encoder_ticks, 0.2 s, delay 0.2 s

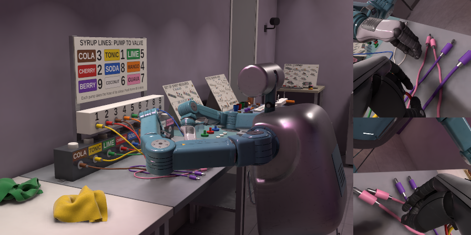R joints 96 25 -68 98 108 -80 -49, 466 -8 48, 7 6 -100, -50 87 2, 3, tips 15 38 124, 24 56 126, 6 56 125. L joints 101 42 -73 102 108 -70 -38, 520 96 55, 9 -3 -100, 8 100 -2, 8, tips 17 -30 106, 18 -63 108, 6 -43 75. Torso joints 150. Base. Camera -214 1465 520, 44 -88 -18, -89 -45 0
3141,2330,1278,3166,3280,1138,1490,3,15,38,124,24,56,126,6,56,125,3202,2525,1214,3206,3274,1250,1613,8,17,-30,106,18,-63,108,6,-43,75,150,0,0,2048

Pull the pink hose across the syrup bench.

3128,2334,1273,3179,3269,1148,1492,3,15,38,124,24,56,126,6,56,125,3202,2525,1214,3206,3274,1250,1613,8,18,-30,106,18,-64,108,6,-43,74,150,0,0,2048
